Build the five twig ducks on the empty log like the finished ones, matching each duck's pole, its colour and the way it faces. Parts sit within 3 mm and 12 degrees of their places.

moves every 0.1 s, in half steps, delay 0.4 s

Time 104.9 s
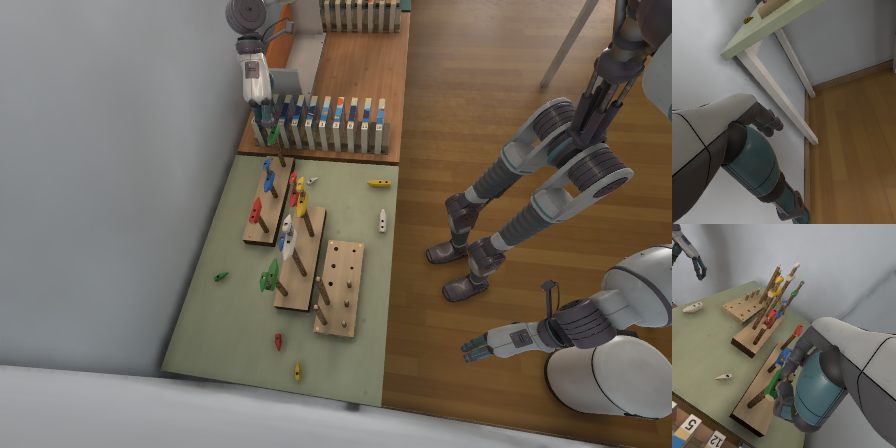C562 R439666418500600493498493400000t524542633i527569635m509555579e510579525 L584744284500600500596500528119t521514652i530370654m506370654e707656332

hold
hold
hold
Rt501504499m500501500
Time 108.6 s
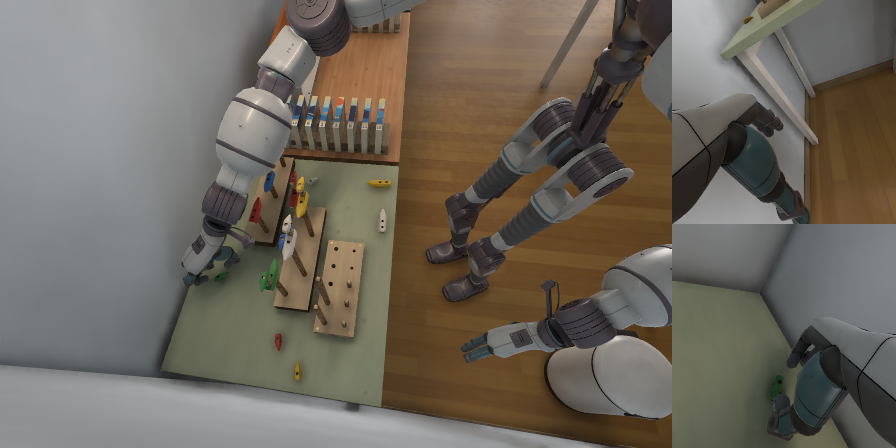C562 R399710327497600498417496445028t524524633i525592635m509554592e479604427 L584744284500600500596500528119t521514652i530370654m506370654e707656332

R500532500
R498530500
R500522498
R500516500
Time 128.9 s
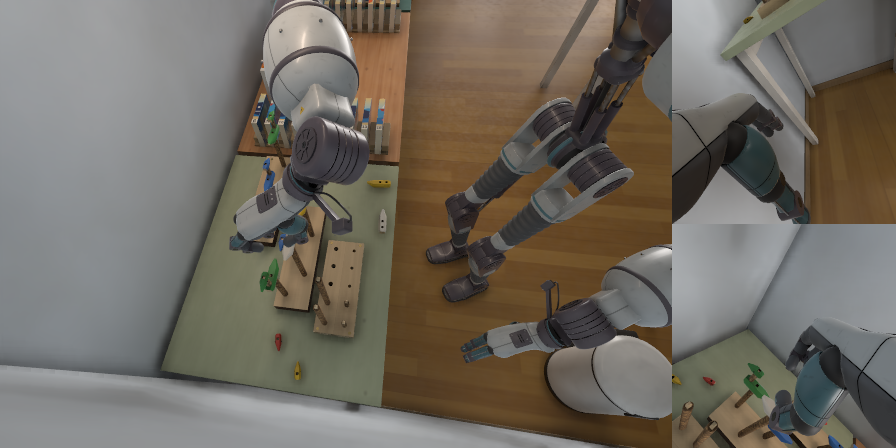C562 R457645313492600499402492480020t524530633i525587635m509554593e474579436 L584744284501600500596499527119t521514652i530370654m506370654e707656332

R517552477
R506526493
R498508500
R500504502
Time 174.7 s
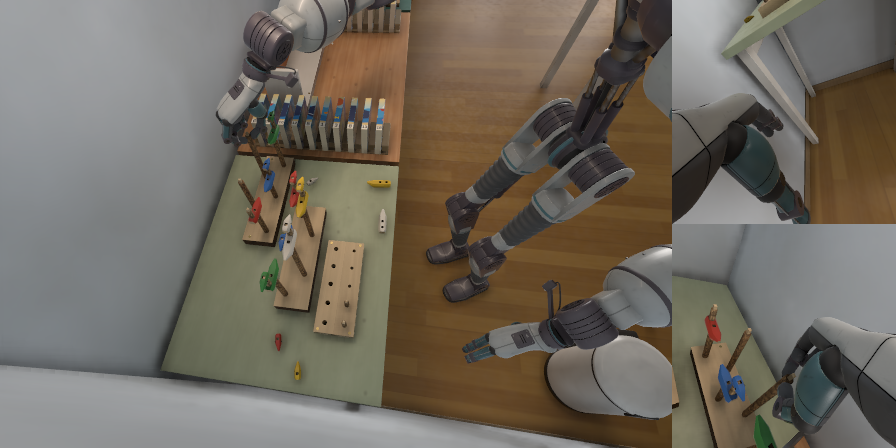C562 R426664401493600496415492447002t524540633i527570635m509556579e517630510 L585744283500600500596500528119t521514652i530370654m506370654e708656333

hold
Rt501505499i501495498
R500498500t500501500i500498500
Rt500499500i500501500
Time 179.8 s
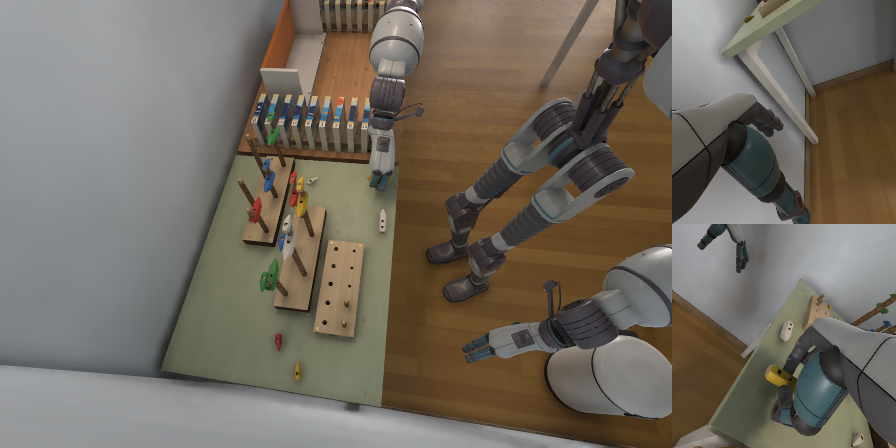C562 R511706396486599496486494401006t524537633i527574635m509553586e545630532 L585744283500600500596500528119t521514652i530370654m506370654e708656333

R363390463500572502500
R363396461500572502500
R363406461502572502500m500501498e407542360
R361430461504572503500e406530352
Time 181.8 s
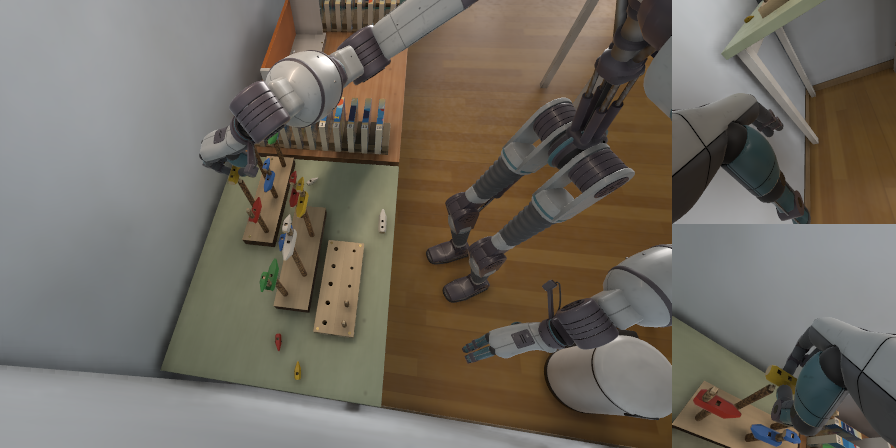C562 R422661374496599515402494519007t524537633i527574635m509555579e503647455 L585744283500600500596500528119t521514652i530370654m506370654e708656333

R500514500
R500512500498504502500
R500512500
R500512500
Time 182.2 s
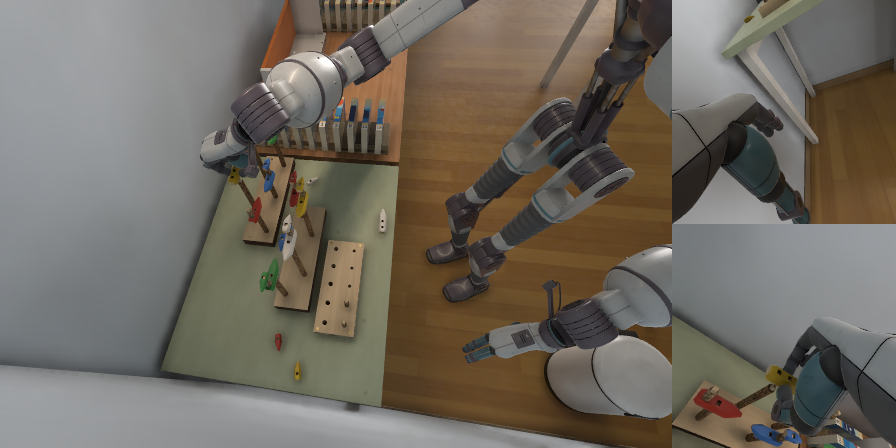C562 R422662374496599515402494519007t524537633i527574635m509555579e503648455 L585744283500600500596500528119t521514652i530370654m506370654e708656333

R500512500
R500512500
R500512500
R500512500
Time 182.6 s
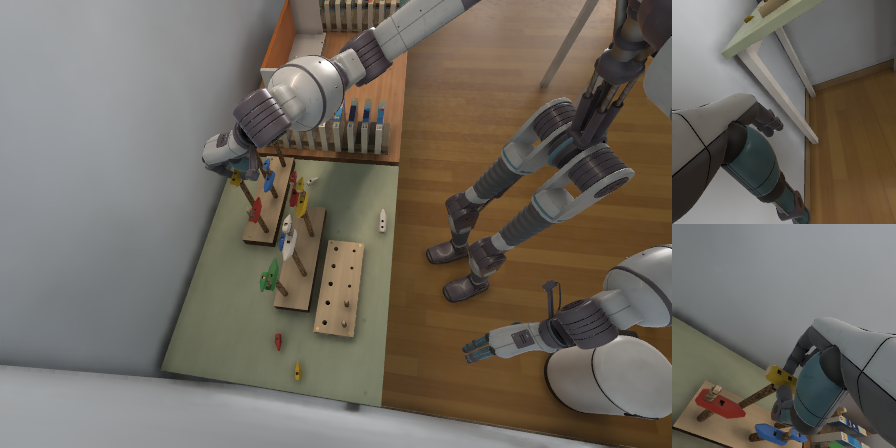C562 R422665374496599514402493521007t524537633i527574635m509555579e505649455 L585744283500600500596500528119t521514652i530370654m506370654e708656333

R500512500
R500510500
hold
R500500500
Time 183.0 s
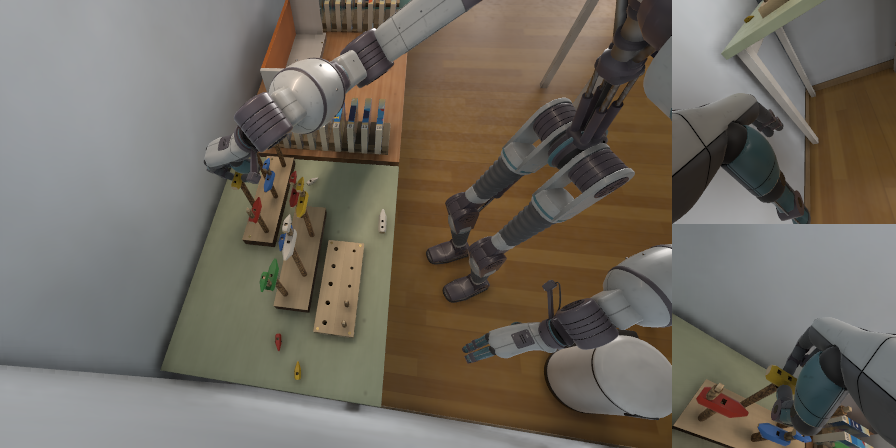C562 R422667374496599514402493521007t524537633i527574635m509555579e505650455 L585744283500600500596500528119t521514652i530370654m506370654e708656333

hold
hold
hold
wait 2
Rt500507498m500501500
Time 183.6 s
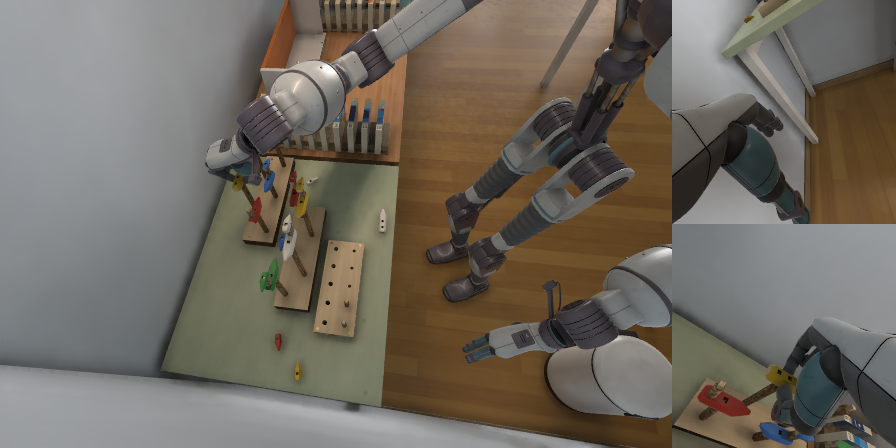C562 R422668374496599514402493521007t524537633i527574635m509555579e506651455 L585744283500600500596500528119t521514652i530370654m506370654e708656333

Rt500504499i501496498
R500498500t501500500i500499500m500499500
Rt500499500i500501500m500499500
hold
Rt500499499i500501499
R500500498t500498499i500501499
R502492492t500494500i499506500m500500502
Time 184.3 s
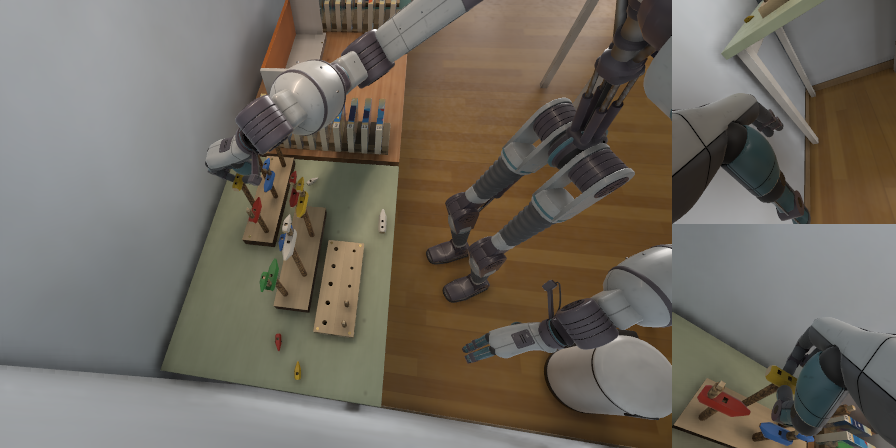C562 R422668374496599514402493521008t524536633i527575635m509555579e506651455 L585744283500600500596500528119t521514652i530370654m506370654e708656333

R504478482502498500500t500491500i498511500m500499507
R509456457502496500500t500494500i499510500m500500507
R517440426504494499500t500498500m500500508
R526442395504492499500t500502500m500500507
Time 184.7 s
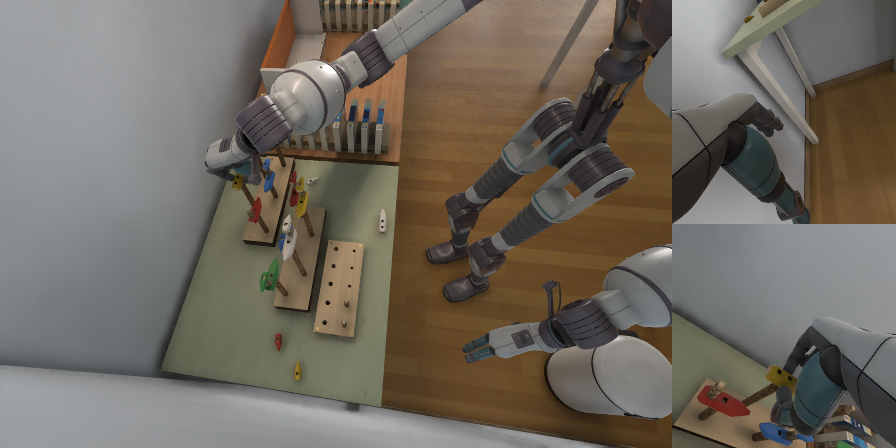C562 R422668373496599514402493521011t524534633i526577635m509555579e506650455 L585744283500600500596500528119t521514652i530370654m506370654e708656333

R530456376506490499500m500500506e474470401
R531480370506490499500e483472396
R530492367506490501500m500500502e491476396
R532500368504490501500e502478394
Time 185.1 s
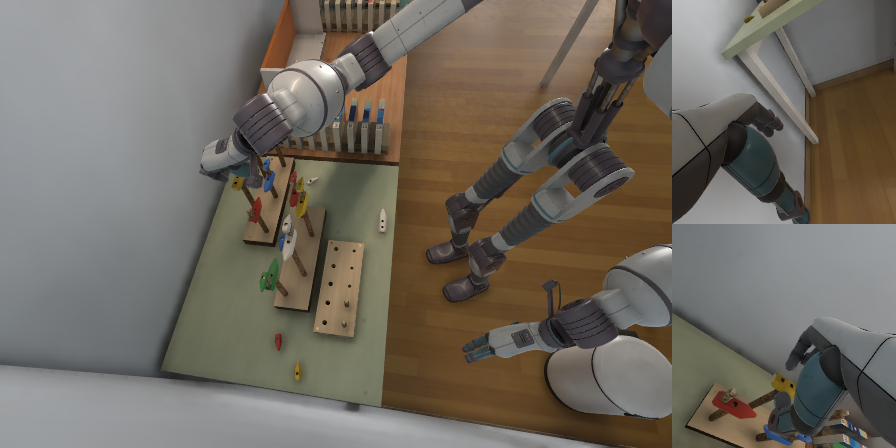C562 R425658363496599516402493518023t524527633i525587635m509554587e501646443 L584744284500600500596500528119t521514652i530370654m506370654e708656333

R532500368504488501500e506476395
R532496368504488501500e510472394
R534504368506488501500e502458400
R532514368504488501500e487432414
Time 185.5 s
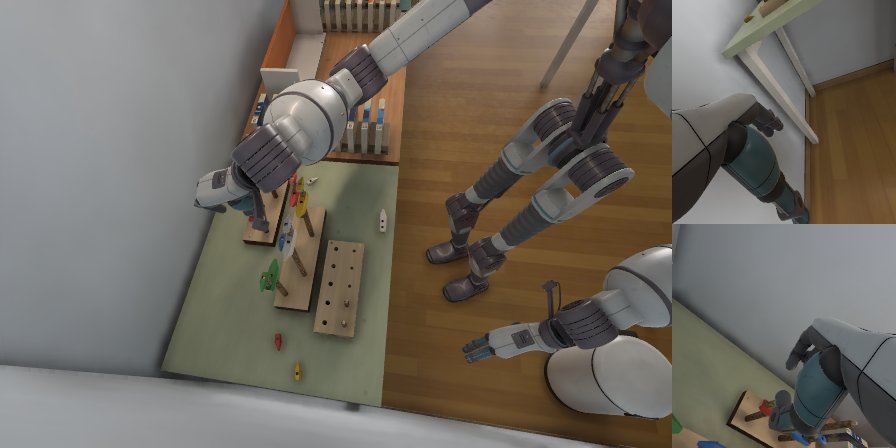C562 R431655336495598520401492510021t524529633i525587635m509554592e499641421 L585744283501600500596499528119t521514652i530370654m506370654e708656333

R529524371504490503500e477412424
R525552389502492500500e484416431
R523580411502492500500e494432442
R512594443e498452463
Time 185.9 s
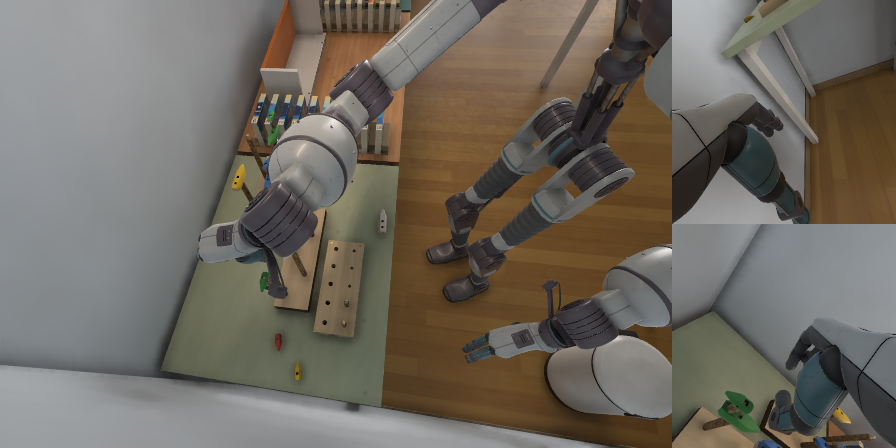C562 R437655312493597523400492503021t524529633i525587635m509554592e500636404 L585744283501600500596499528119t521514652i530370654m506370654e708656333

R506602471e496470479
R500610492e502496490
R498608502e514520493
R499606504e526538491
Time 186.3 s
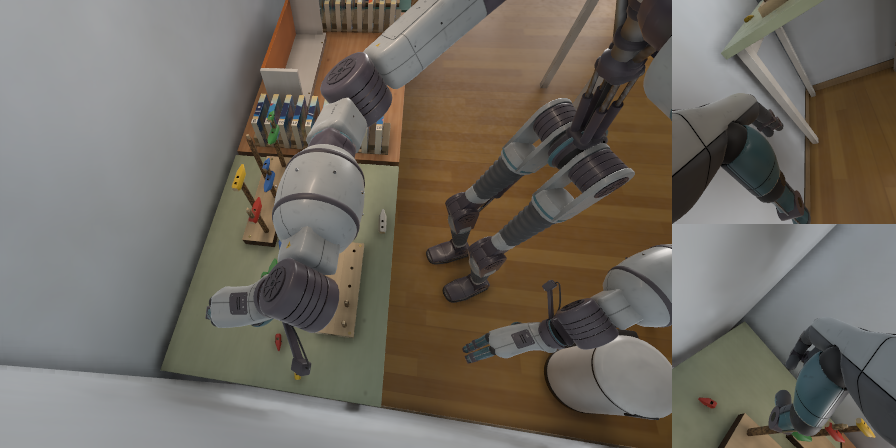C562 R442664289491596526400491496021t524529633i525587635m509554592e497619389 L585744283501600500596499528119t521514652i530370654m506370654e708656333

R502606500e531542488
R502596500
R500580502
R500550500
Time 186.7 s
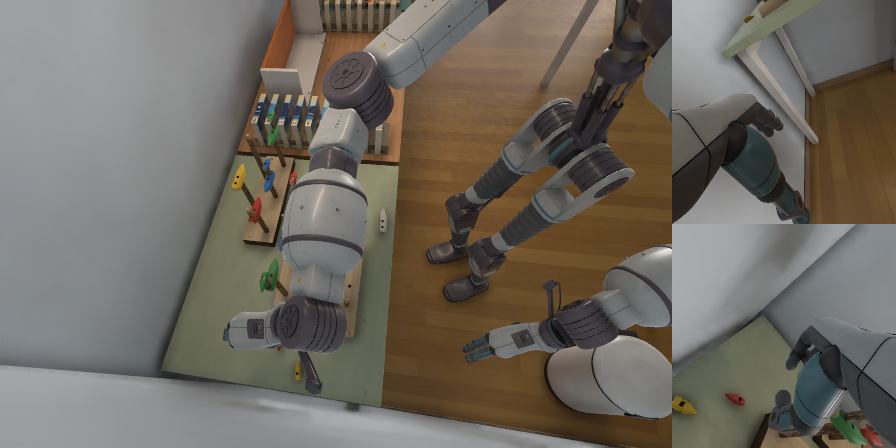C562 R442686285490596526401491495021t524529633i525587635m509554592e498616384 L584744283500600500596499528119t521514652i530370654m506370654e708656333

R500528502
R500510500
R500504500
hold
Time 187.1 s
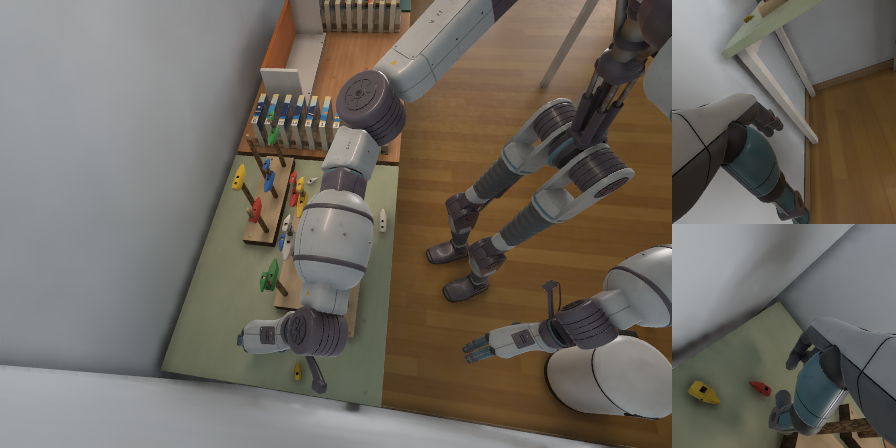C562 R443705285491596526400492495021t524529633i525587635m509554592e505624380 L585744283500600500596499528119t521514652i530370654m506370654e708656333

hold
R500512500t500503500i500497500
R500524502t500504500i500496500
R502532502500502500500i500496500
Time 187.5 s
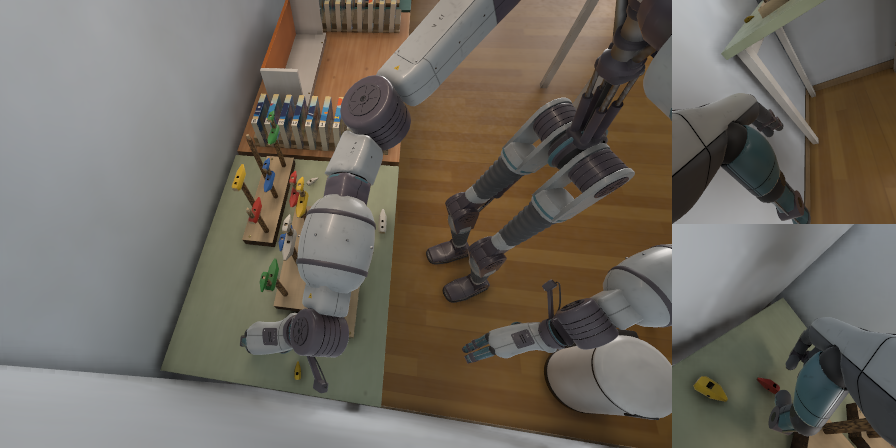C562 R443709285490596525401491495021t524529633i525587635m509554592e507626379 L585744283500600500596500528119t521514652i530370654m506370654e708656333

R502530500t500503500i501496500
R500524500i501496500
R498516500500500500500t500502500i501496500
Rt500502500i500496500
Rt500503500i500496500
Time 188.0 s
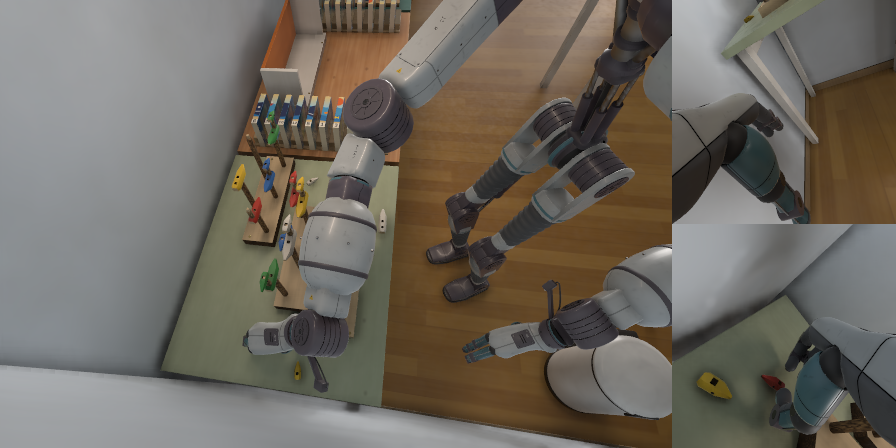C562 R443714285491596525400491496015t524533633i526583635m509554592e509628377 L585744283500600500596499528119t521514652i530370654m506370654e708656333

Rt500503500i500496500
Rt500503500i501496500
Rt500503500i501496500
Rt500503500i501496500
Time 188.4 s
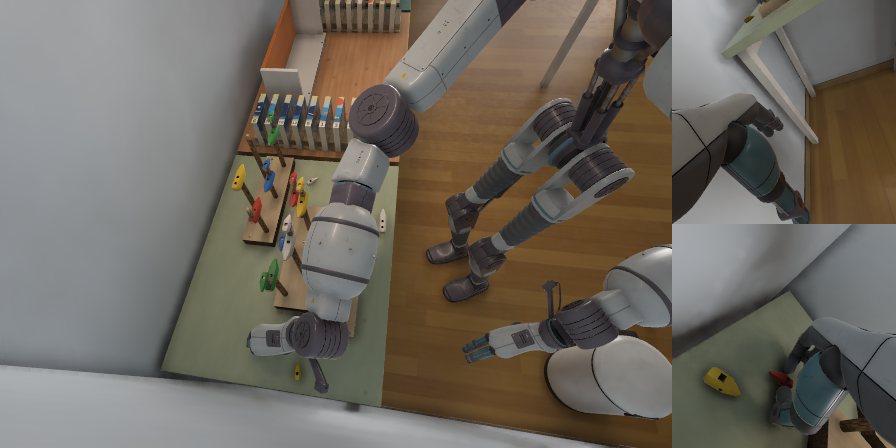C562 R442716285491596525400492496010t524536633i526579635m509554592e511628376 L584744283500600500596500528119t521514652i530370654m506370654e708656333

Rt500503500i500496500
Rt500504500i500496500
Rt500500499i499500500
R500502500t500502499i500498499m500500498
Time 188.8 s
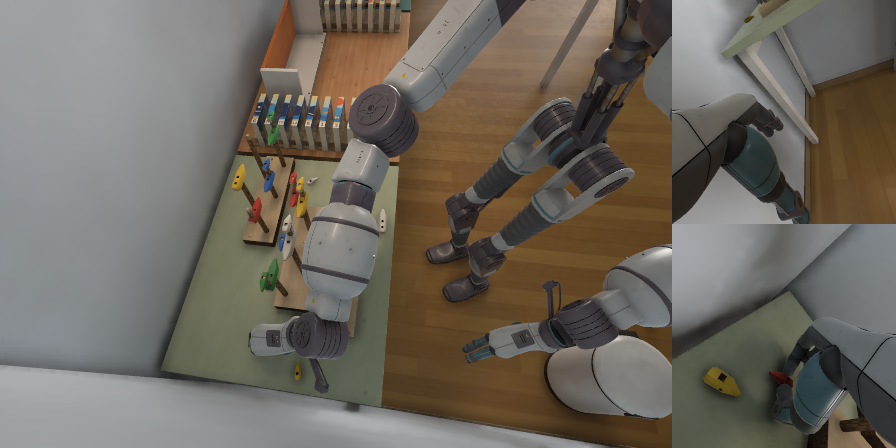C562 R442716285491596525400492496005t524538633i527574635m509554592e511628376 L585744283500600500596500528119t521514652i530370654m506370654e708656333

Rt501504498i501496498m500499496
Ri501496498
Rt501506498i501495498m500500496
Rm500500496
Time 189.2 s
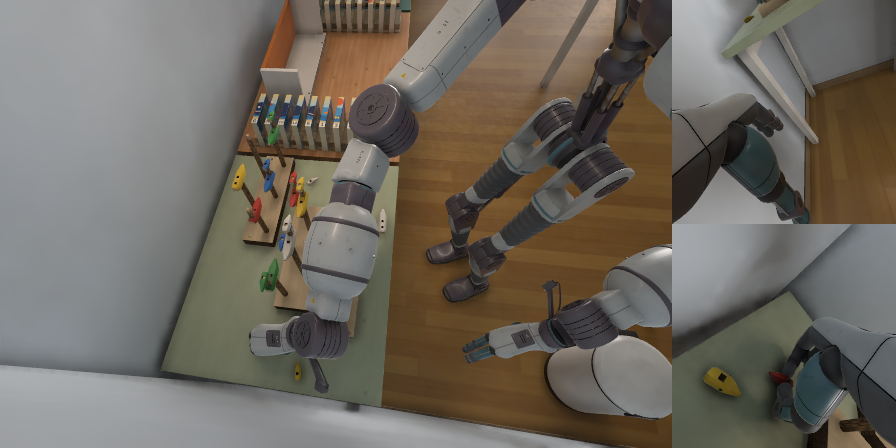C562 R443716285491596525400492496002t524540633i527572636m509554592e511628376 L585744283500600500596500528119t521514652i530370654m506370654e708656333

Rm500500496
R500500500m500500496
R500494500i501494498m500500496
R500484500
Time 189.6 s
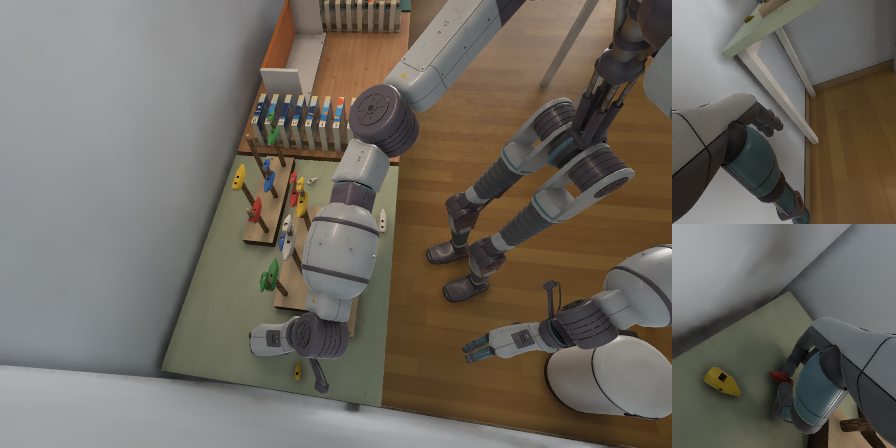C562 R443717285491596525400492496001t524541633i527571635m509554588e511628376 L585744283500600500596500528119t521514652i530370654m506370654e708656333

R500460500m500500497e478482516
R500436500e467472522
R498412502t500505498i501495497m500501498e462466527
R502402500e462464525
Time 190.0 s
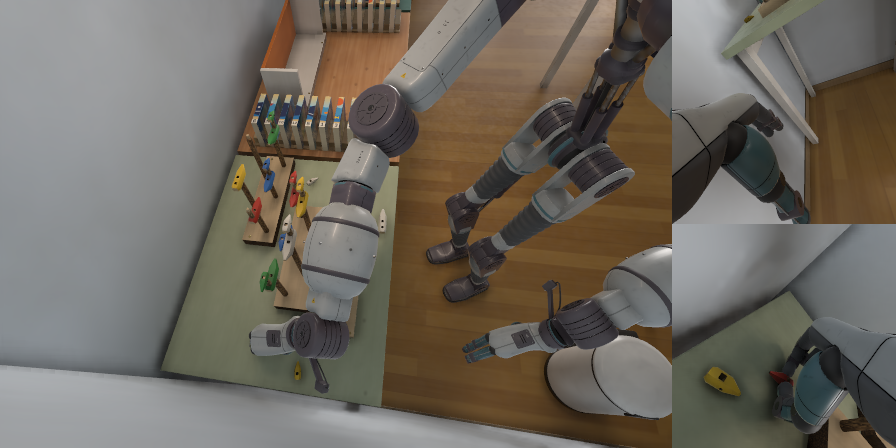C562 R443716285491596525400492496001t524541633i527571635m509554583e510628377 L585744283500600500596499528119t521514652i530370654m506370654e708656333

R500392500e463458523
R500392498m500501499e466456517
R500392500e470454514
R499392504e473452513
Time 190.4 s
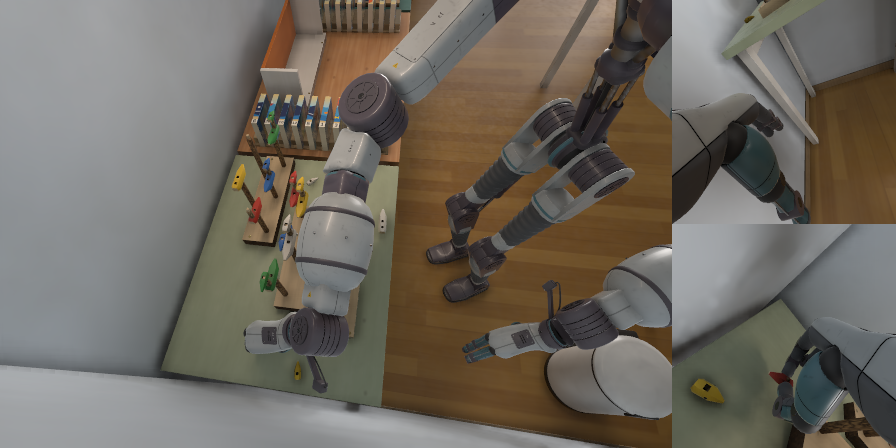C562 R443704285490596525400491496001t524541633i527571636m509554580e504624381 L584744283500600500596500528119t521514652i530370654m506370654e708656333

R494390517e463438523
R492396537500504498500e453430537
R485410570500508498500e450444565
R479426600500510498500e451466588
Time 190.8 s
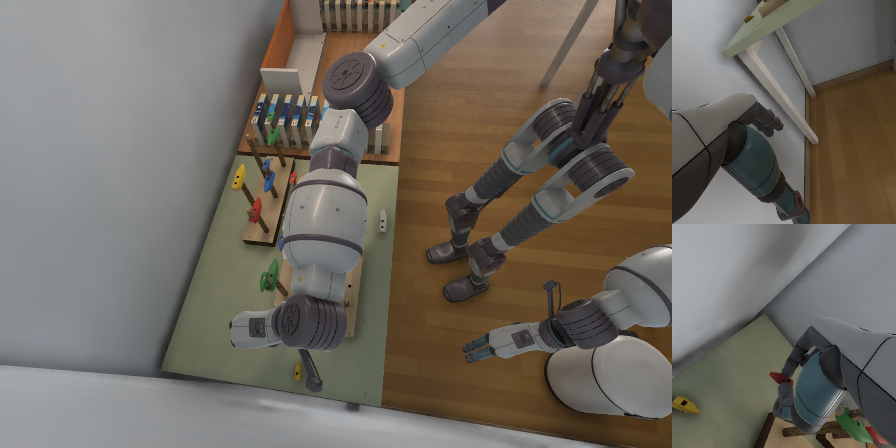C562 R443682285490596525400491496001t524541633i527571635m509555579e497615385 L585744283500600500596500528119t521514652i530370654m506370654e708656333

R473456621502512498500e458488606
R471478631502514498500e465498611
R470498635502514498500e472506613
R472510633500514498500e480510614
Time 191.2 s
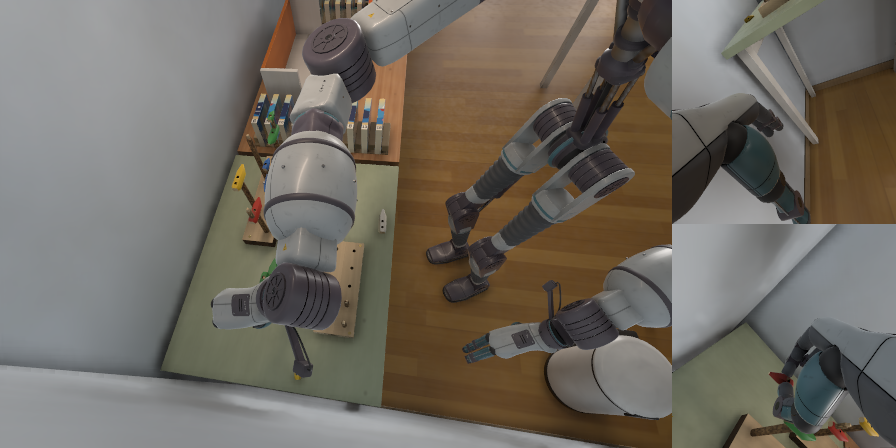C562 R441659295491596525400491499002t524541633i527571635m509555579e486602399 L585744283500600500596500528119t521514652i530370654m506370654e708656333

R472524633500514498500e489516612
R473536631502514498500e496520607
R475542619502514498500e500520596
R480540598502512500500e502516578
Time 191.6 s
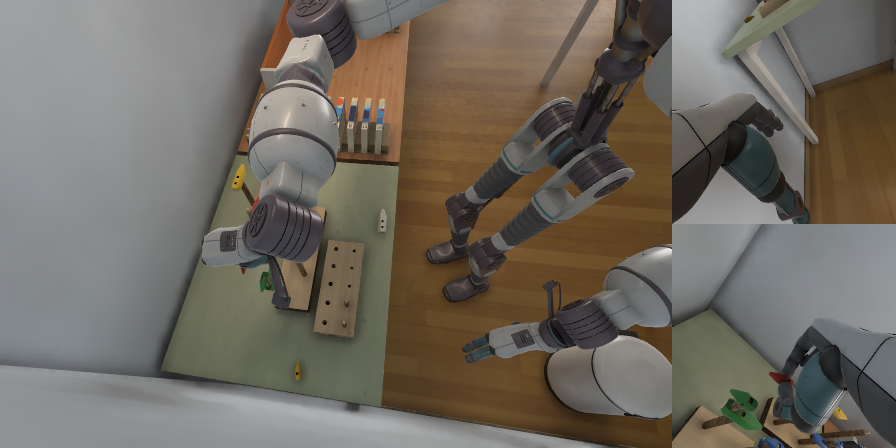C562 R436655318493596526401491507002t524541633i527571635m509555579e481602417 L585744283500600500596500528119t521514652i530370654m506370654e708656333

R487526563
R493516533
R498504512
R499502504500502498500
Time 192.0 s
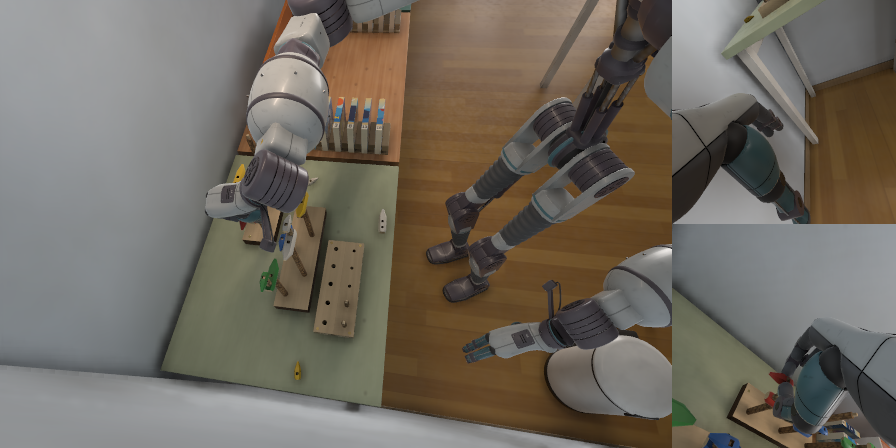C562 R431661344496596526402492516002t524541633i527571635m509555579e480606439 L585744283500600500596500528119t521514652i530370654m506370654e708656333

R500502498
hold
R500502500500500502500
R500504500499502504500
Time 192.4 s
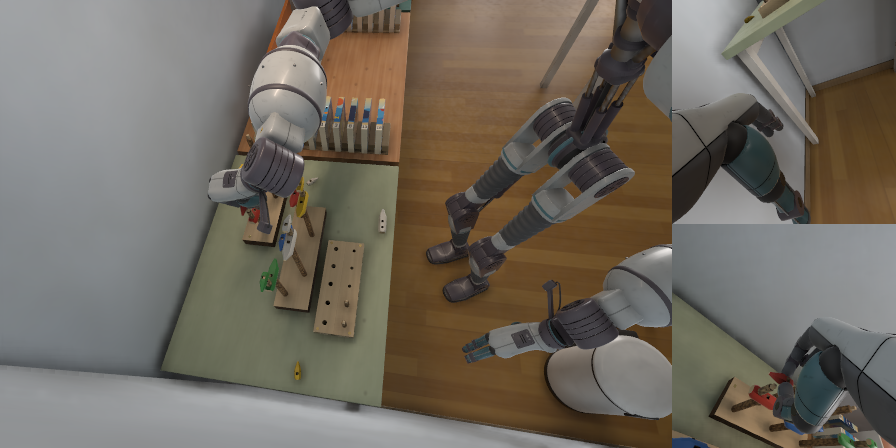C562 R429665354496596527402491519002t524541633i527571635m509555579e480607447 L584744283500600500596500528119t521514652i530370654m506370654e708656333

R500508500497502505500
R500512500496502507500
R500512502
R502514500
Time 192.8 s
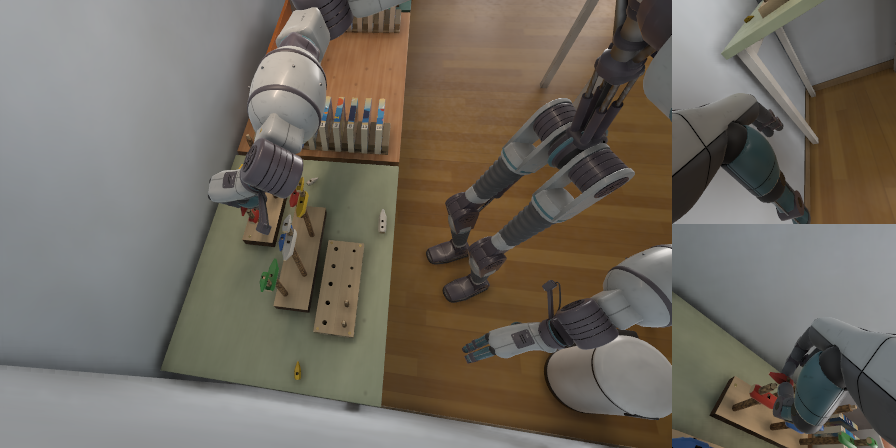C562 R429665353497596527402491520002t524541633i527571635m509555579e480608447 L584744283500600500596500528119t521514652i530370654m506370654e708656333

R500512500
R500514500
R500512500
R500510500
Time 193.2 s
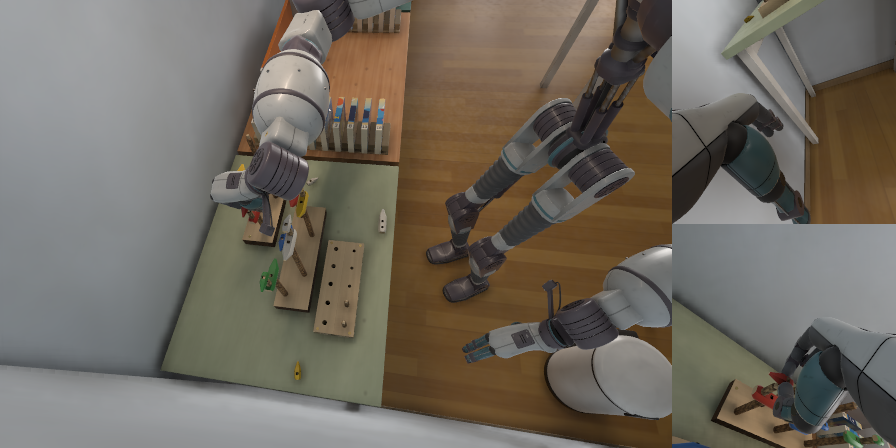C562 R429667354493597525403488521002t524541633i527571635m509555579e481609447 L585744283500600500596500528119t521514652i530370654m506370654e708656333

R500506500
hold
hold
hold
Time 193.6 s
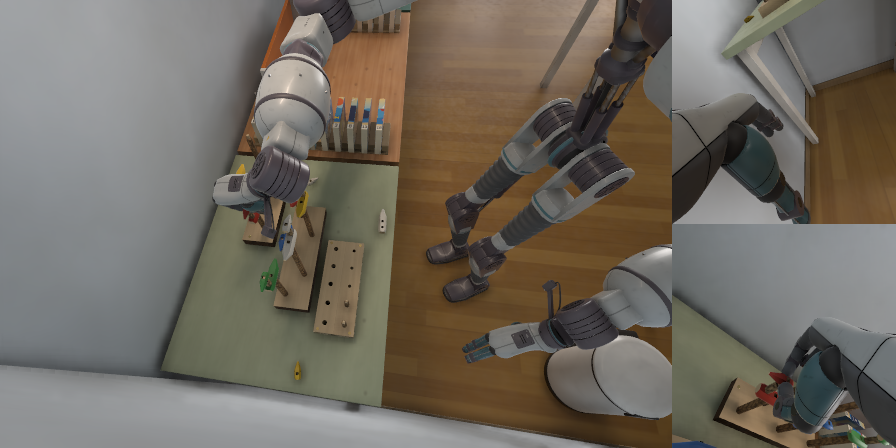C562 R429670353493597525403488521002t524541633i527571635m509555579e481611447 L585744283500600500596500528119t521514652i530370654m506370654e708656333

R500498500t501503499i501496497
Rt500501500i500499499
Rt500499500i500501500
hold
Rt500499499i500501500
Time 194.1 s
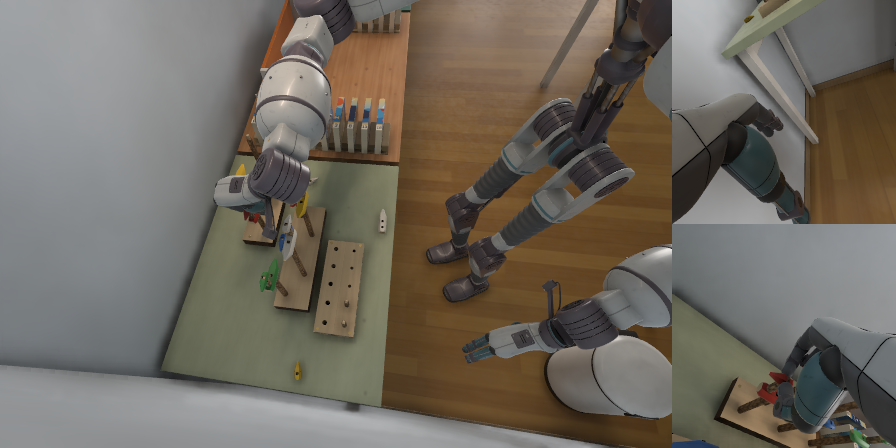C562 R429671353493597525403488521002t524541633i527571635m509555579e481611447 L585744283500600500596500528119t521514652i530370654m506370654e708656333

Rt500499500i500501500
R500490500t500496500i499504500
R502476500t500493501i499509500m500499505
R512448502498500500500t500490502i498511500m500500507e492474509
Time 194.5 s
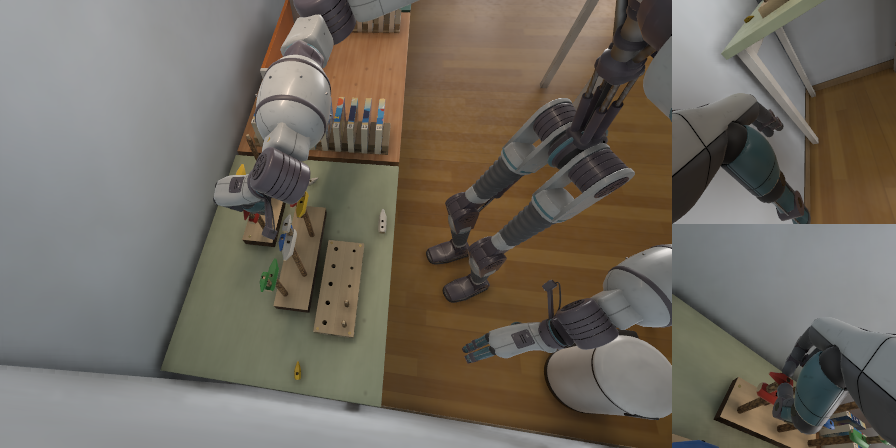C562 R429671353493597525403488521004t524540633i527573635m509555579e481611447 L585744283500600500596500528119t521514652i530370654m506370654e708656333

R532426505t500490502i498512500m500500507e490466516
R566414508498498500500t500491501i498510500m500500508e493470523
R598422512496496497500m500500506e492464529
R621446517496496497500t501498498m500499505e486434530
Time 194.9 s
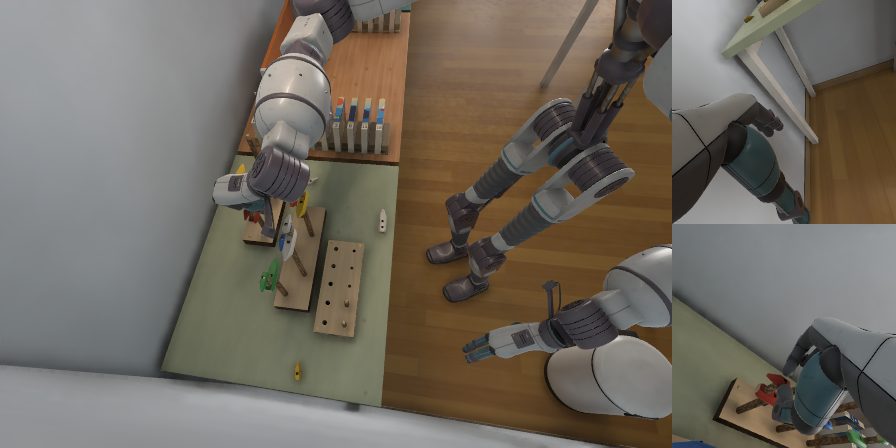C562 R429668354493597525403488521009t524536633i527577635m509555580e481610447 L584744283500600500596500528119t521514652i530370654m506370654e708656333

R633468518496496497500t500500499m499500503e481408521
R639488519497496495500t500501499e482400508
R639502519497496493500e485400495
R639524519497498493500e486406477
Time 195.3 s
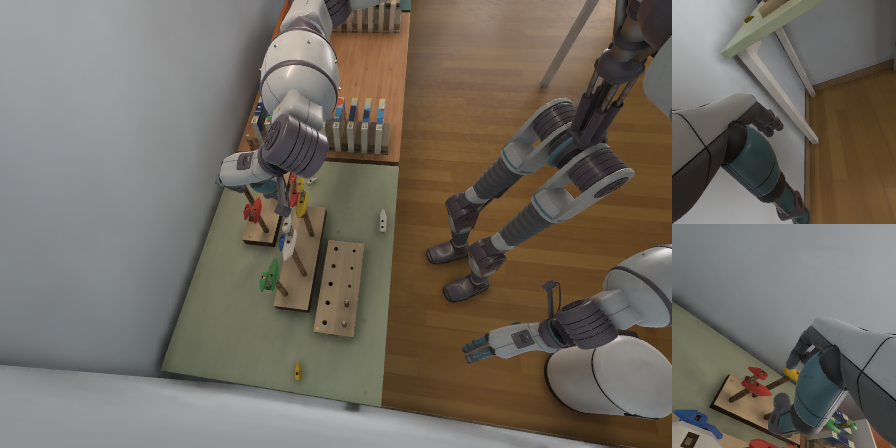C562 R444651355493597522403489520027t524525635i525590636m509555590e478600454 L585744283500600500596500528119t521514652i530370654m506370654e708656333

R639546519497498495500e489414455
R639574519497496495500e491422427
R635594518497496495500e496436401
R621608519499498494500e499496406
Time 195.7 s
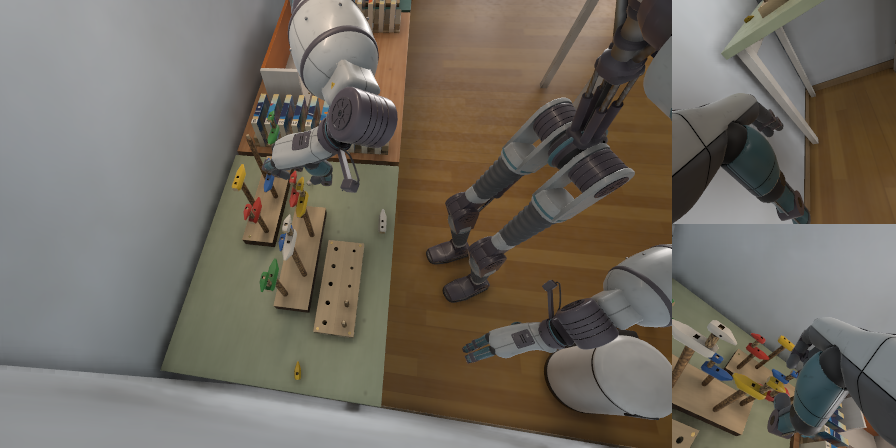C562 R469649358493598519402490517026t524526633i525591636m508555593e476585455 L585744283500600500596500528119t521514652i530370654m506370654e708656333

R601610515499498494500e503558427
R569616512e505590454
R535610507e508582469
R514610503e512588490
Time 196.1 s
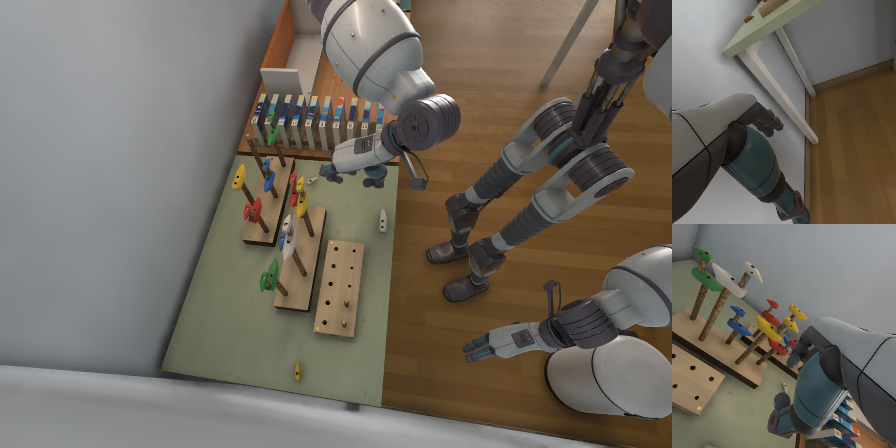C562 R500665363494599515401491514026t524526633i525591636m508555593e474569437 L585744283500600500596500528119t521514652i530370654m506370654e708656333

R506610499
R502598500
R498580500e511550494
R500554500
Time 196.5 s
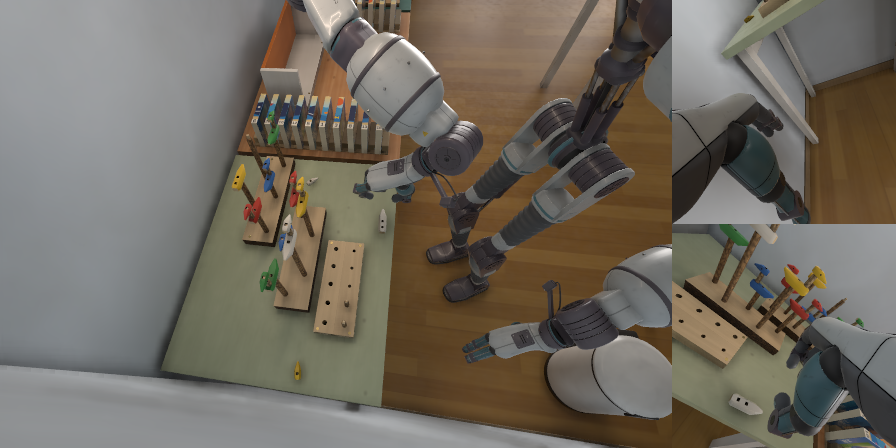C562 R512688365496599515401494513026t524526633i525591636m508555593e476588429 L584744283500600500596500528119t521514652i530370654m506370654e708656333

R500526500
R500510500
hold
hold
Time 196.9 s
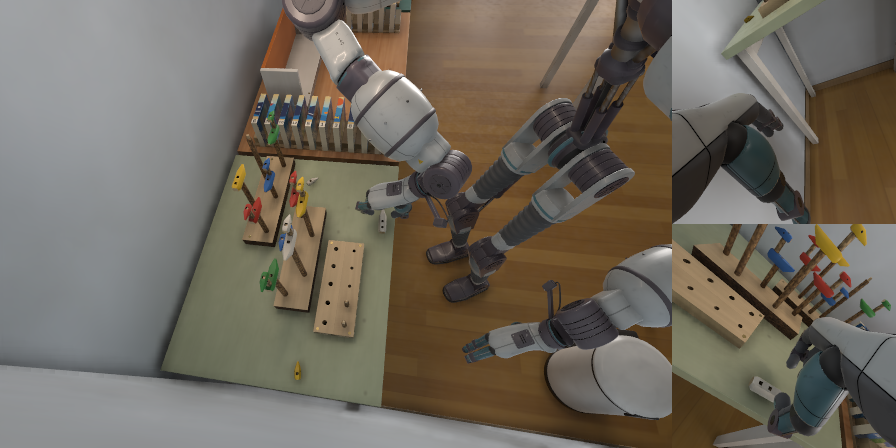C562 R513705364496599515401494513026t524526633i525591636m508555593e478599429 L584744283500600500596499528119t521514652i530370654m506370654e708656333

hold
R500510500t500504500i501496500
R500522500t500505500i501495500
R502530500i501495500
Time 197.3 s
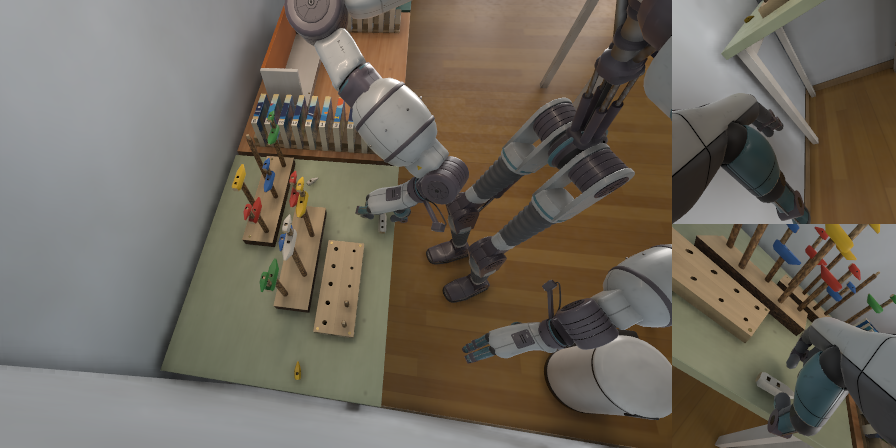C562 R513709364496599515401494513026t524526633i525591636m508555593e479601428 L585744283500600500596500528119t521514652i530370654m506370654e708656333

R502530498t500503500i500495500e506514493
R500524500i500495500e504510493
R500514500t500502500i500495500
R500508500t500502500i501495500
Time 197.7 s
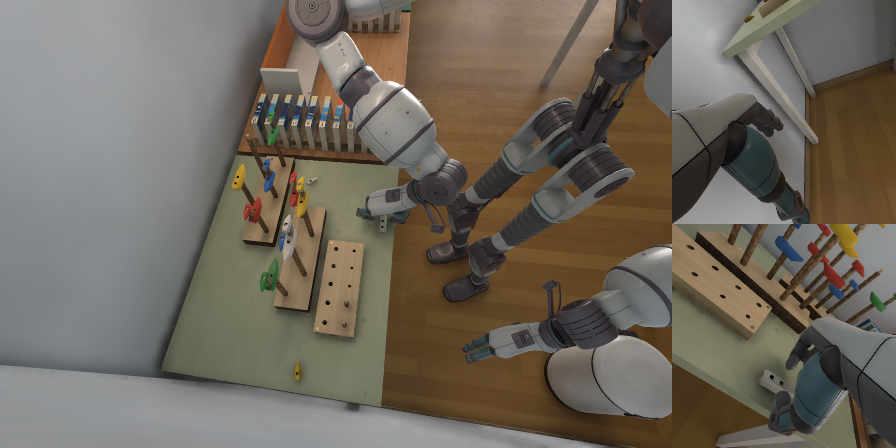C562 R513712364496599515401494513021t524529633i525587636m508555593e479602428 L585744283500600500596499528119t521514652i530370654m506370654e708656333

Rt500503500i501495500
Rt500503500i501495500
Rt500504500i501495500
Ri500495500
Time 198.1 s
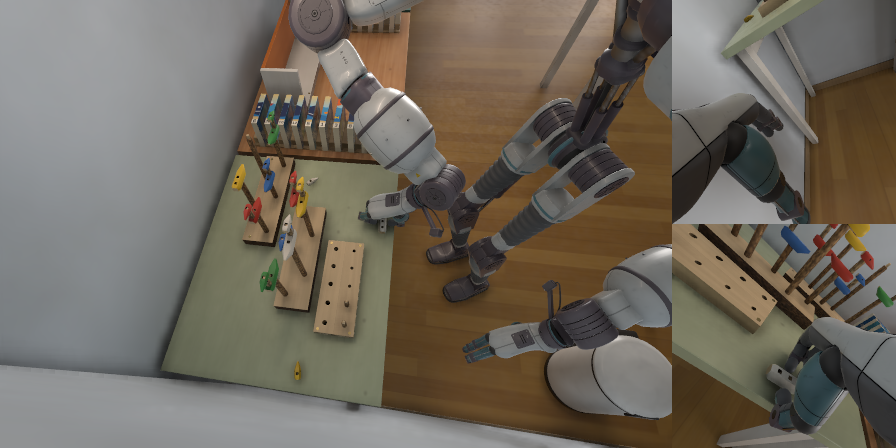C562 R513716364496599515401494513015t524532633i526581636m508555593e480605427 L585744283501600500596499528119t521514652i530370654m506370654e708656333

Rt500499499i500499499
Rt500502498i500497498m501500499
Rt500505497i501494496m501499496
Rt501508497i501493496
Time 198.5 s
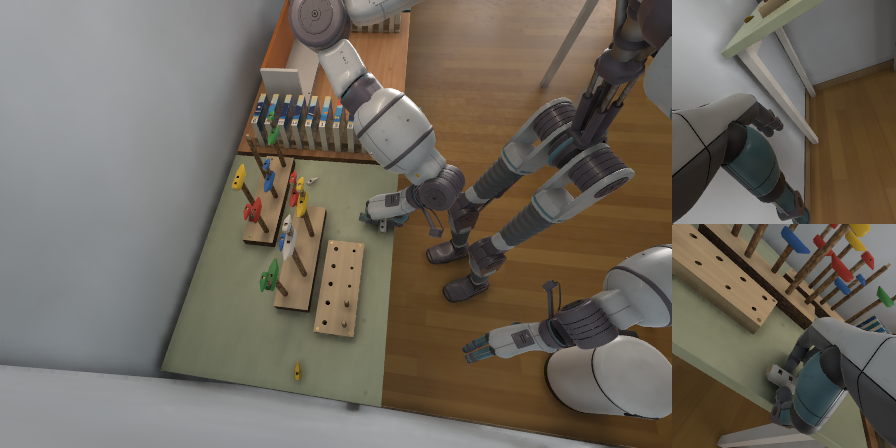C562 R513716364496599515401494513009t524536634i527575636m508555593e480605427 L585744283500600500596500528119t521514652i530370654m506370654e708656333

Rm500500496
Rt501507498i502492497m500500496
Ri501492497m500500496
Rm500500496
Rm500500496
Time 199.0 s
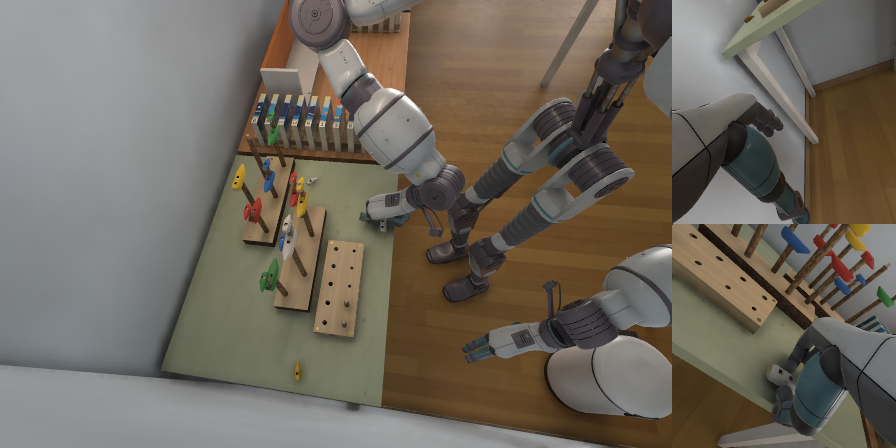C562 R513716364496599515401494513007t524537632i527575635m509554590e480605427 L585744283500600500596500528119t521514652i530370654m506370654e708656333

R502494500
R500482500m500500496
R496458501e490470508
R489432506e484450517
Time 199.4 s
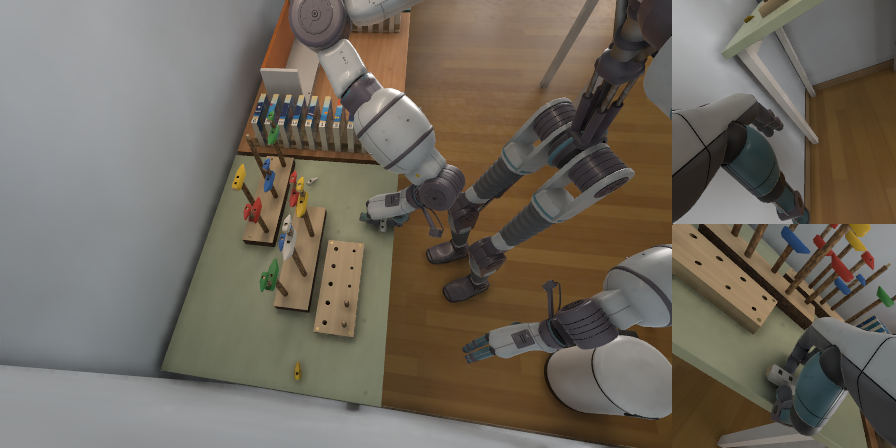C562 R513716364496599515401494513007t524537633i527574635m509554585e480605427 L585744283500600500596500528119t521514652i530370654m506370654e708656333

R464408517t500508497m500501498e479424543
R435396529e477402571
R403390543500502500500e480382596
R385390552e490378614
